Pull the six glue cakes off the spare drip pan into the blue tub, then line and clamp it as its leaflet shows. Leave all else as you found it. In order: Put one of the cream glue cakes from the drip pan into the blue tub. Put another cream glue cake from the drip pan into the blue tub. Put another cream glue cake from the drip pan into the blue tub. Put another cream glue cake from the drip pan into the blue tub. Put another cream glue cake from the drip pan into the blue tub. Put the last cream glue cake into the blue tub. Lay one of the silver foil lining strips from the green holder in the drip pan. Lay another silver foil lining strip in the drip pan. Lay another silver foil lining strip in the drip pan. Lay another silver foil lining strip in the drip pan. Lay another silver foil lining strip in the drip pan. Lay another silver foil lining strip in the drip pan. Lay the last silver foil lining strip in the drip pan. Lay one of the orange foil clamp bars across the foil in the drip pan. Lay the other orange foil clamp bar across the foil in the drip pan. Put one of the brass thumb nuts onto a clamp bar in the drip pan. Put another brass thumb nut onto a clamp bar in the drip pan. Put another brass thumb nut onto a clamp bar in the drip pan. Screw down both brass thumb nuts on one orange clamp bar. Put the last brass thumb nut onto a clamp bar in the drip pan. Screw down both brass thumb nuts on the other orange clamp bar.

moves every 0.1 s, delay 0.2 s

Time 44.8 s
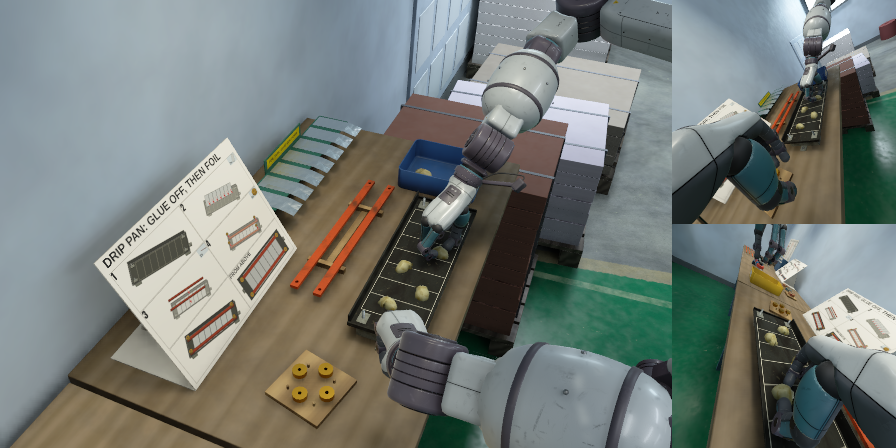C539 R555729509492599494419490442010t525535633i526577636m509556578e644634613 L524698405497598517520517403034t521469653i530415655m506415654e622623316

Re504503503
R500501500499500501500
hold
hold
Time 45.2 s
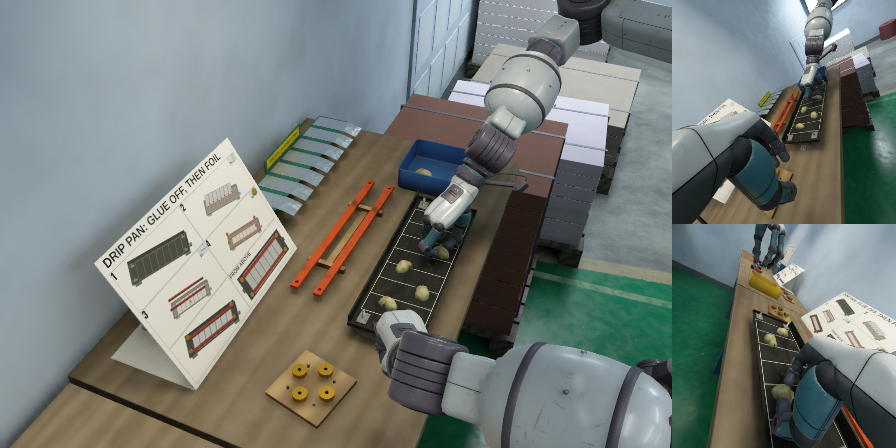C539 R556729509489599492420486442011t525535634i526576636m509556578e646636614 L524698405497598517520517403034t521469653i530415655m506415654e622623316

R500501501498500502500
R501501501497500503500
R501501501498500503500
hold
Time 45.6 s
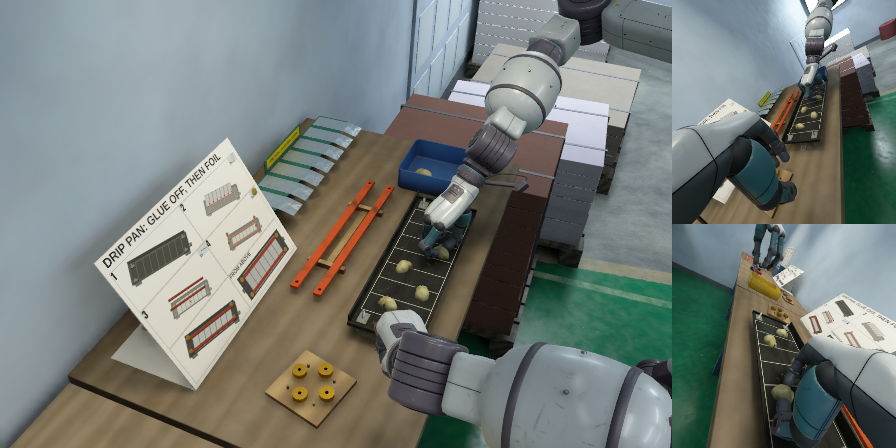C539 R556728509487599490420484442011t525535634i526576636m509556578e647637615 L524698405497598517520517403034t521469653i530415655m506415654e622623316

hold
R501501501498500502500
R502500501497500504500
R502500501497500504500
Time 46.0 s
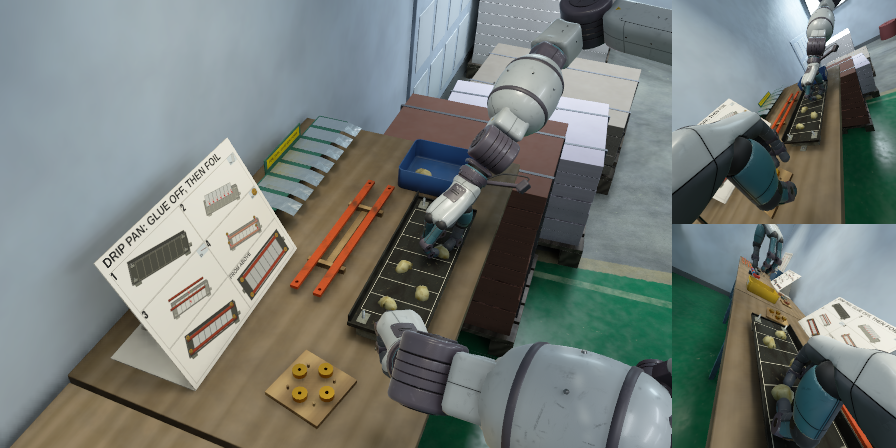C539 R556728509485598489420481443011t525535634i526576636m509556578e649640616 L524698405497598517520517403034t521469653i530415655m506415654e622623316

hold
hold
hold
R499498500
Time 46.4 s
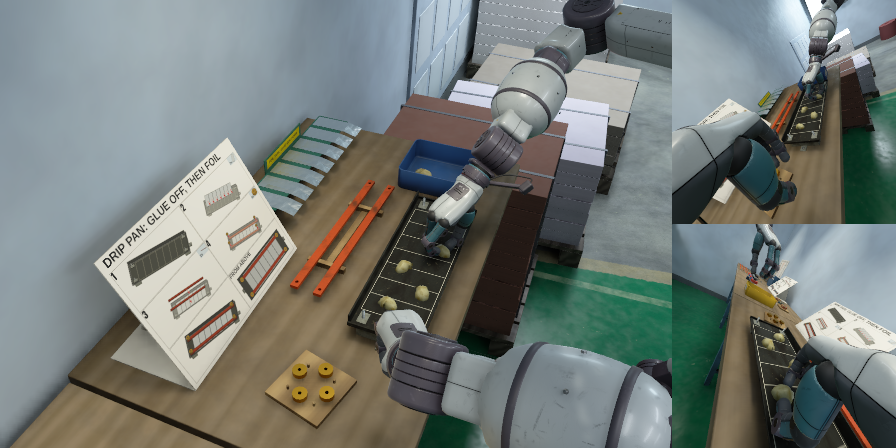C539 R556728510481597486421476443011t525535634i526576636m509556578e652644618 L524698406497598517520517403034t521469653i530415655m506415654e622623316

R499493500
R500481501
R501472504e502474504
R504472519500503499500
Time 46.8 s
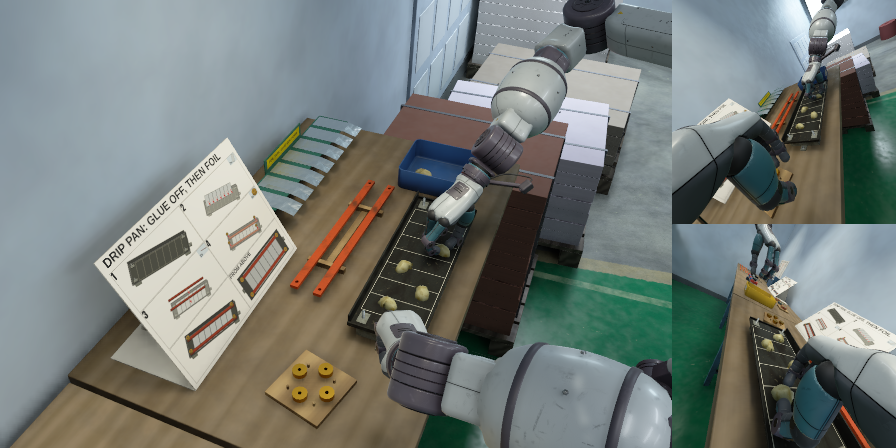C539 R556727509480597486421476443011t525535634i526576636m509556578e652643619 L524698405497598517520517403034t521469653i530415655m506415654e622623316

R508479536501506497500
R511489548501511496500
R512496552501514495500e535492519
R513501554501516494500e534493517
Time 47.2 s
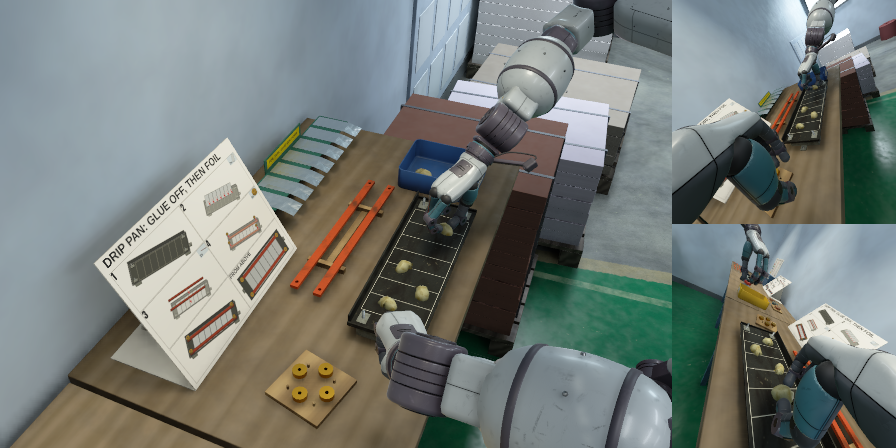C539 R558716518481597487418477447011t525535634i526576636m509556578e658633623 L524698405497598517520518404034t521469653i530415655m506415654e622623316

R512499553501516494500e534493515
R511500553502516494500e532495513
R511499554502516495500e531494511
R512501554502517495500t500505497i502491495e530495510
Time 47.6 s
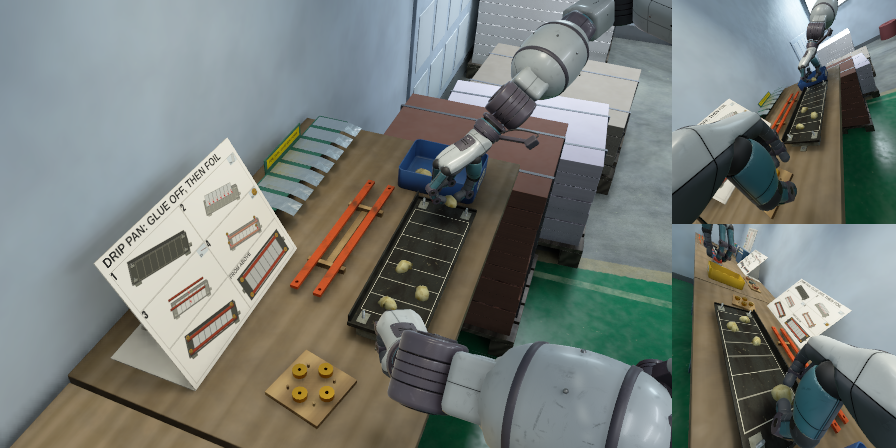C539 R564715541486599491407484467011t525535634i526576636m509556578e674631631 L524698406497598517520517403034t521469653i530415655m506415654e622623316

R512500554502517494500
R512500554502516494500
R511500554502516494500e524494506
R511500554502516494500e522494505
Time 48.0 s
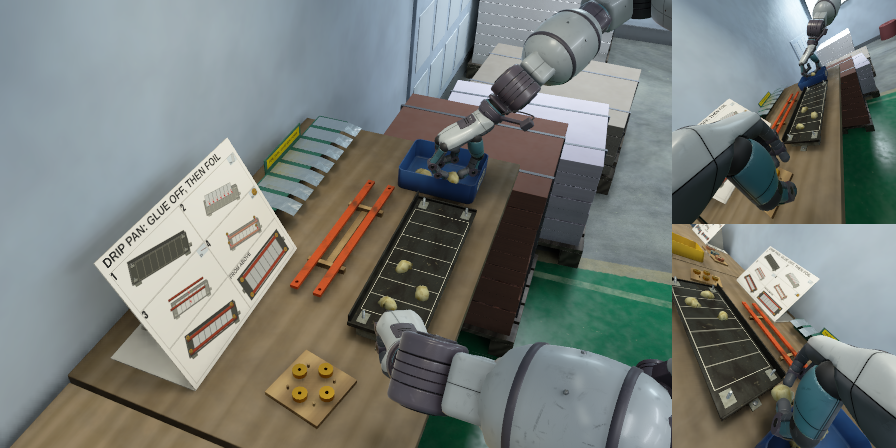C539 R569715564493600496401492491011t525535634i527576636m509556578e688629635 L524698405497598517520517404034t521469653i530415655m506415654e622623316

R511501552502516495500e521497504
R509507546502514496500e516500503
R507515536501511496500e507504501
R504529519501506497500e498510500
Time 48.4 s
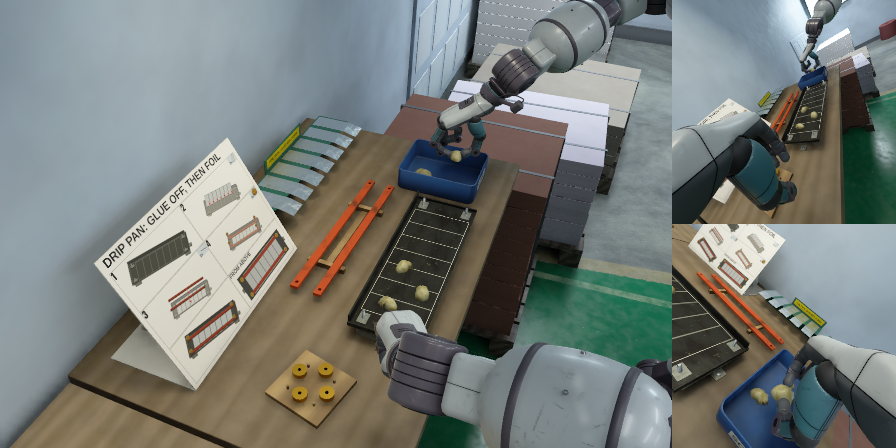C539 R575715588500600498401500515011t525535634i527576636m509556578e699627637 L524698405497598517520517404034t521469653i530415655m506415654e622623316

R500538507e493515499
R500540500e490516498
R500533499e491513498
R501519499
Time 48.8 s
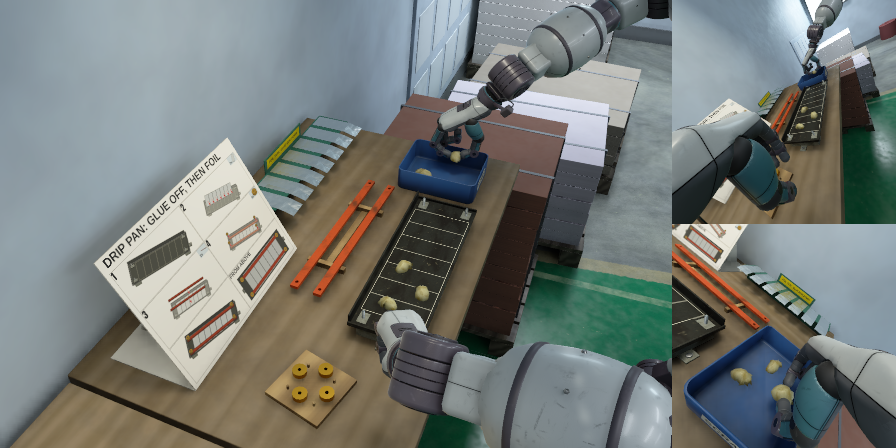C539 R577726598504600499403504525011t525535634i527576636m509556578e699631638 L524698405497598517520517403034t521469653i530415655m506415654e622623316

R500506500
hold
R500500499
hold
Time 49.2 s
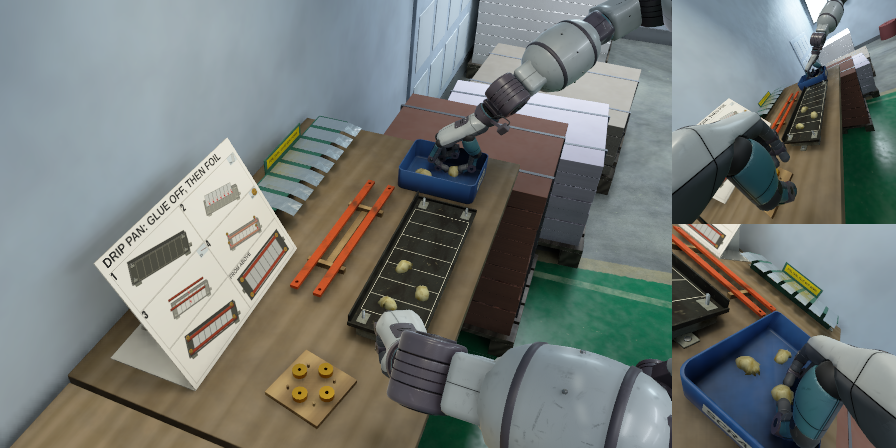C539 R577735598504600499403504525011t525535634i527576636m509556578e697635637 L524698405497598517520517403034t521469653i530415655m506415654e622623316

hold
Rt500503499i501496498
Rt500499500i500499500
Ri500501500
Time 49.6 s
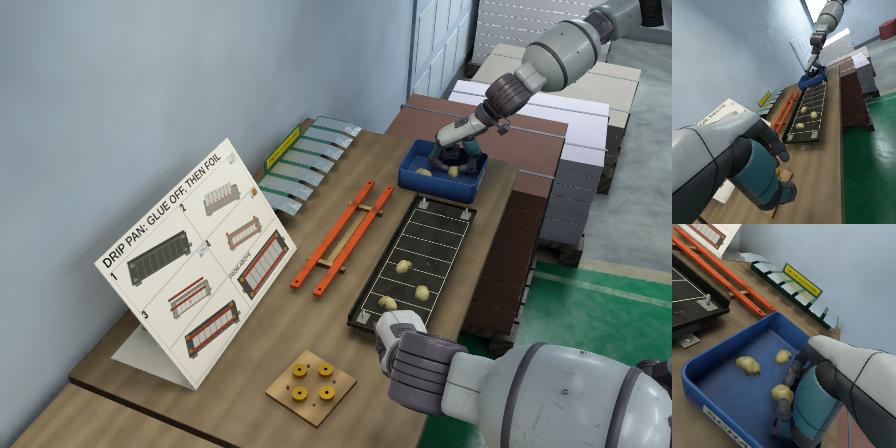C539 R577735598504600499403504525011t525535634i527576636m509556578e697635637 L524698405497598517520517403034t521469653i530415655m506415654e622623316

Rt500499500
Rt500499500i500502500
Rt500497500i499506500m500499505
Rt500497499i499507499m500500507
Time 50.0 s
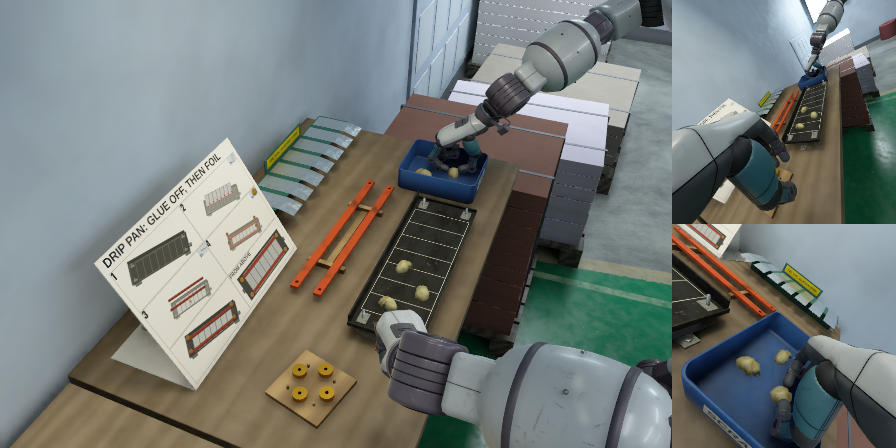C539 R577735598504600499403504525012t524534634i527576636m509556578e697635637 L524698405497598517520517403034t521469653i530415655m506415654e622623316

Rt500499499m500500507
Rt500501500m500500507
Rt500502500m500499506
Rm500499506
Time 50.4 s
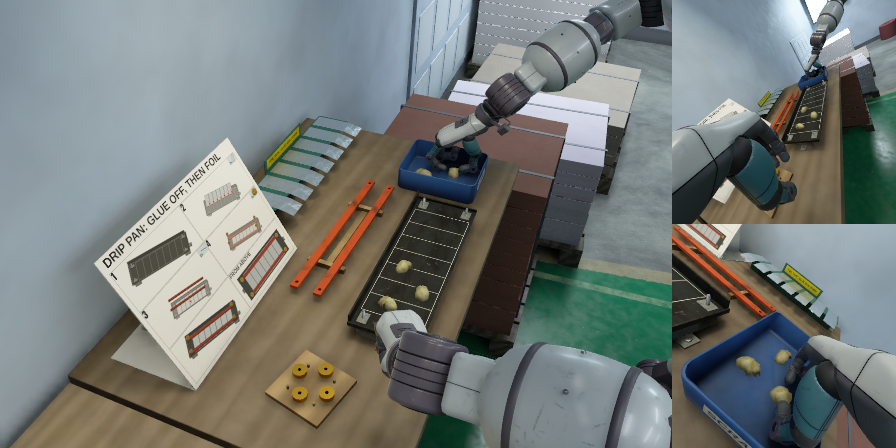C539 R577735598504600499403504525018t525531633i526583635m509555586e697635637 L524698405497598517520517403034t521469653i530415655m506415654e622623316

hold
hold
R500478500t500497500i499503501
R500456500
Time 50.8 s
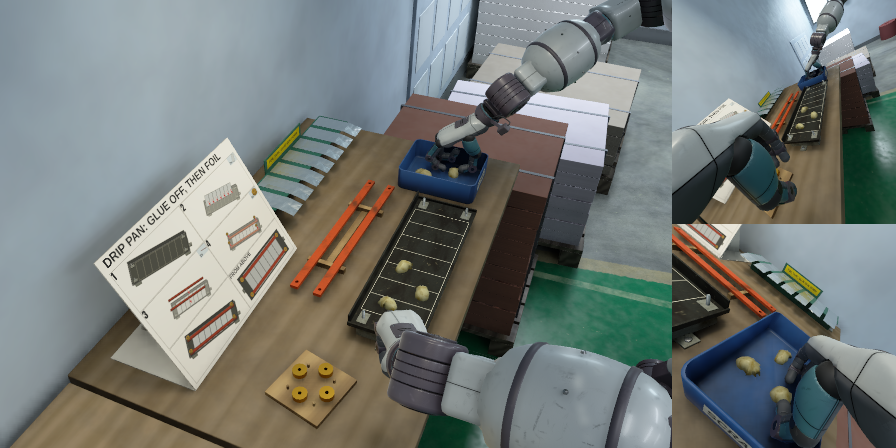C539 R577735598504600499403504525016t524533633i526584635m509554592e697635637 L524698405497598517520517403034t521469653i530415655m506415654e622623316

R499447497e510477502
R498456490i500501500e501479500
R492473475500499499500e486488497
R487492459500498499500e471497494
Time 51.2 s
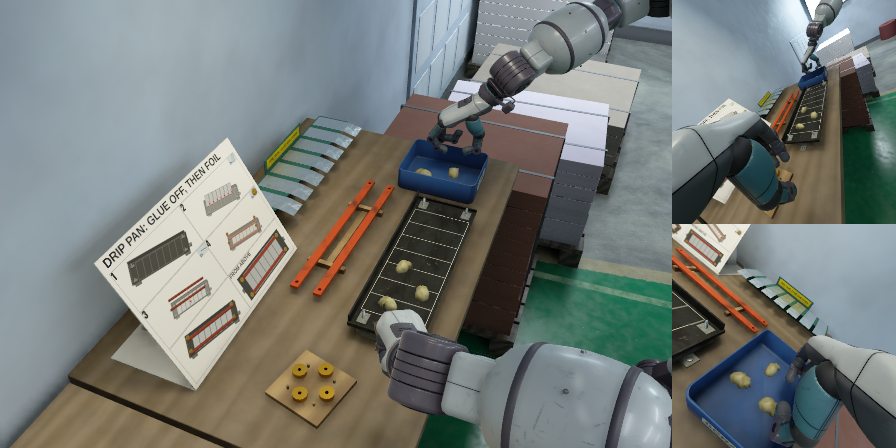C539 R577718597503600499403503525020t524530633i525586636m509554593e700629638 L524698405497598517520517403034t521469653i530415655m506415654e621623316

R484501450500497500500e463499492
R484503448500497500500e460500490
R485501449e459501488
R486501448500498500500e457502485
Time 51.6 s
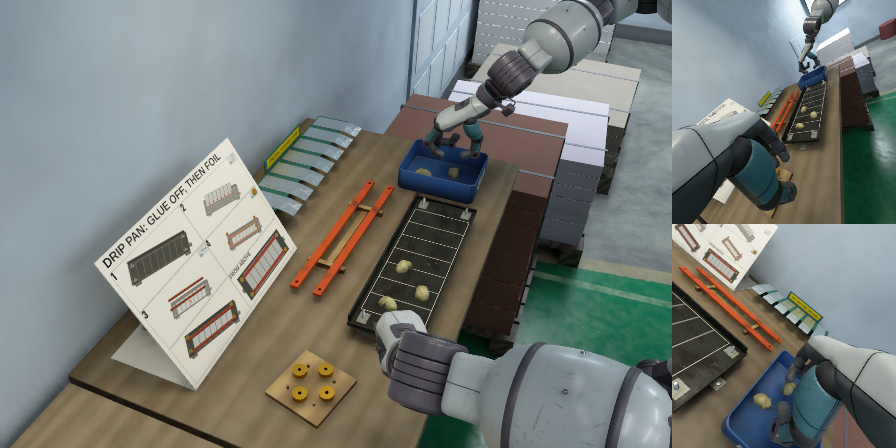C539 R572714579503600499402503522020t524530633i525587636m509554593e690626636 L524699405497599517520517403034t521469653i530415655m506415654e622624316

R486502448500497500500e458502484
R485502449e458503482
R485502449500498500500e458503480
R485502449500497500500e459503478
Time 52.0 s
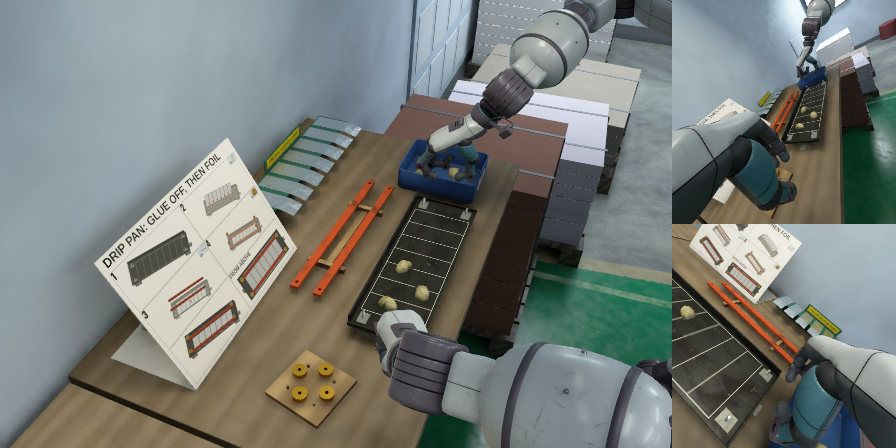C539 R565715557504600499402504518020t524530633i525587636m509554593e672627630 L524698405497599517520517403034t521469653i530415655m506415654e621624316

R485501449e459504475
R485501449500498501500e460504473
R486503449500497500500e460505471
R486502448500497500500e462505470
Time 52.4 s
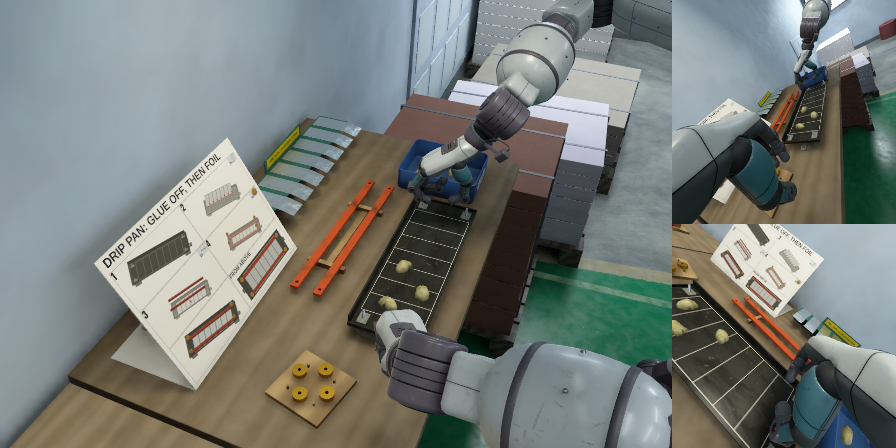C539 R558715534504600500401504516020t524530633i525587636m509554593e653628620 L524698405497599517520517403034t521469653i530415655m506415654e622623316

R485501449500498501500e463504467
R485501449500498501500e465504466
R486503449500498500500e466506464
R486502448500497500500e468506463
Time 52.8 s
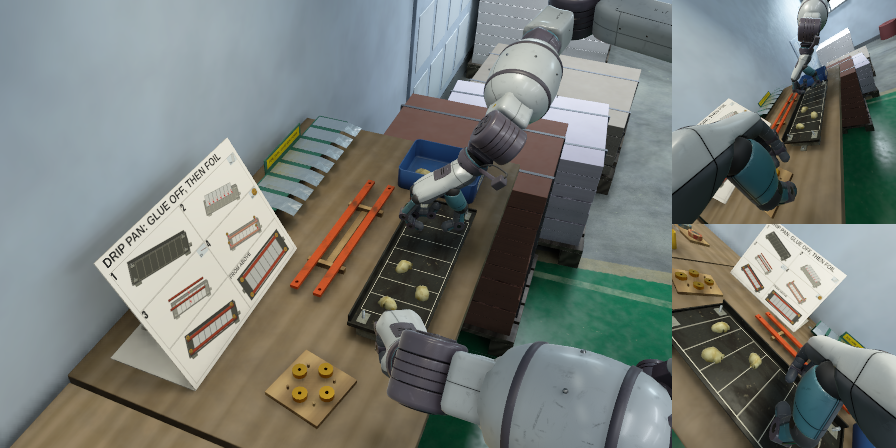C539 R551716512504600500401504512020t524530633i525587636m509554593e636630606 L524698405497599517520517403034t521469653i530415655m506415654e622623316

R485501449e470505462
R486501453499498501500e474505463
R492501470
R497500490
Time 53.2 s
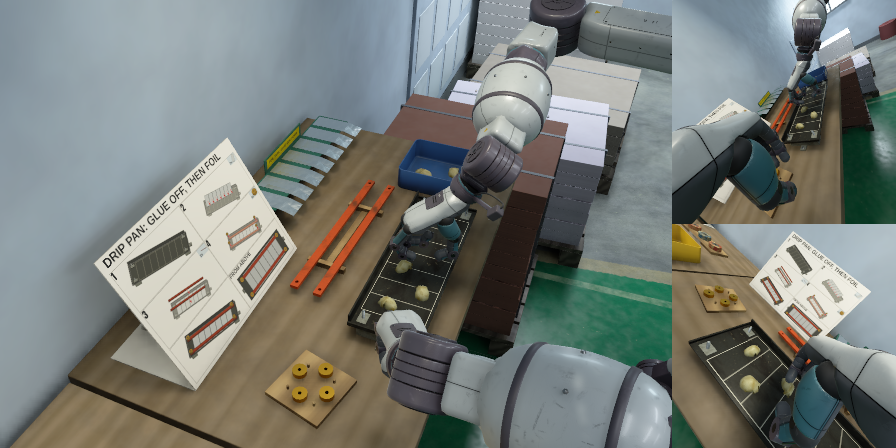C539 R545717490505600500400504509020t524530633i525587636m509554593e622632590 L524698405497599517520517403034t521469653i530415655m506415654e621624316

hold
R501499502
hold
hold
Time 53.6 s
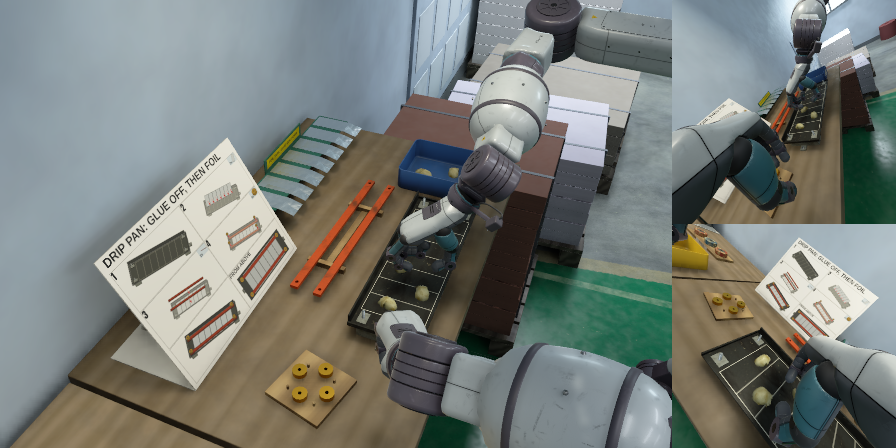C539 R543717485504600499400504508020t524530633i525587636m509554593e618633584 L524698405497598517520517403034t521469653i530415655m506415654e621624316

hold
R499511490
R499522483
R500527486e492516485
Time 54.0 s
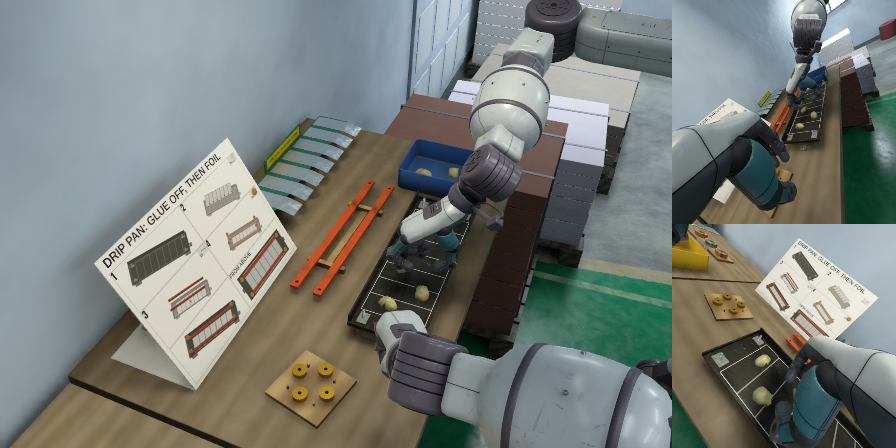C539 R543718485503600499400503508020t524530633i525587636m509554593e618633584 L524698405497598517520517403034t521469653i530415655m506415654e622624316

R499523494e496512492
R500518498
R501512500
R501505501
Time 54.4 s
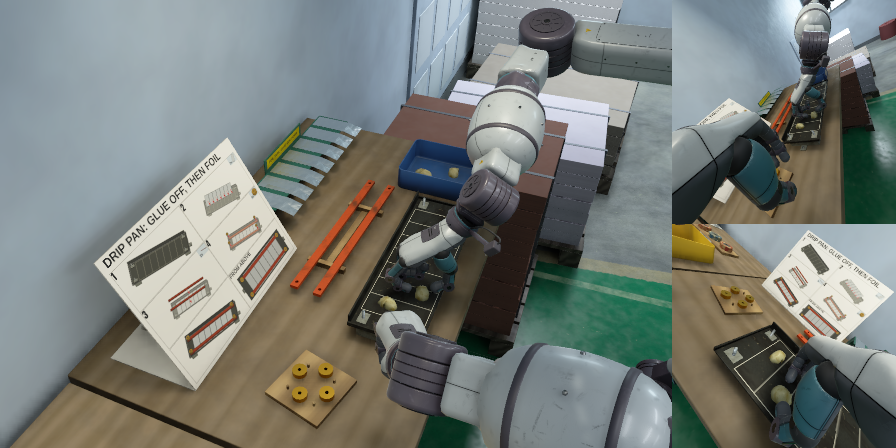C539 R543728479504600499400504508020t524530633i525587636m509554593e615639579 L524698405497598517520517403034t521469653i530415655m506415654e621623316

R501505501
Rt500504500i500497501
Rt500505500i500496501
hold
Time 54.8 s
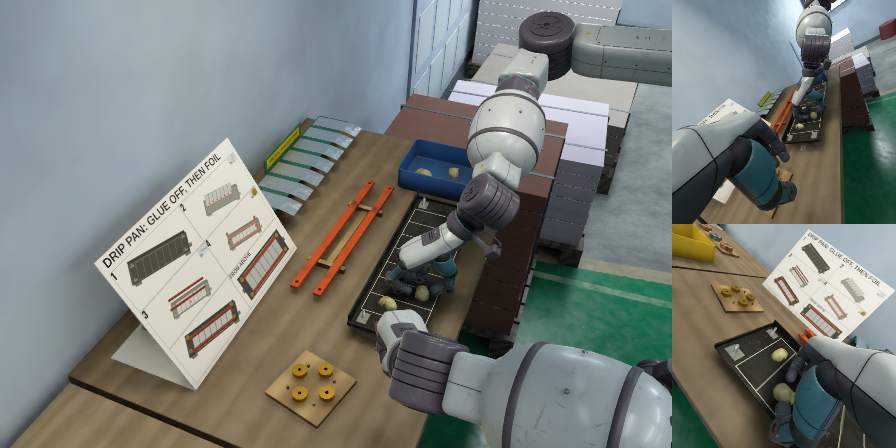C539 R543729480503600499400503508020t524530633i526586634m509554593e615641579 L524698405497598517520517403034t521469653i530415655m506415654e622623316

Rt500498500i500497502
Ri500497502
Ri500497502
Ri501496501
Ri500496501
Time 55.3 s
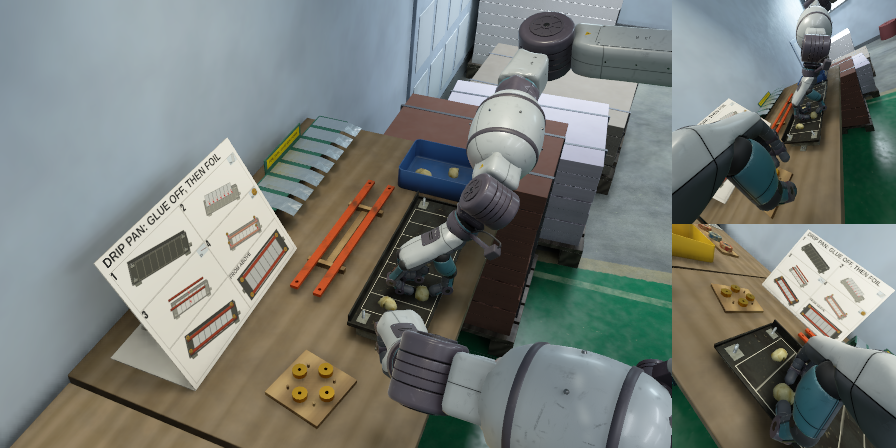C539 R543729480503600499400503508016t524531634i526581634m509554593e615641579 L524698405497598517520517403034t521469653i530415655m506415654e622624316

Ri500496501
Ri500497501
Ri500497501
Rt500502499i500500501
Rt500508497i501495498m500500498
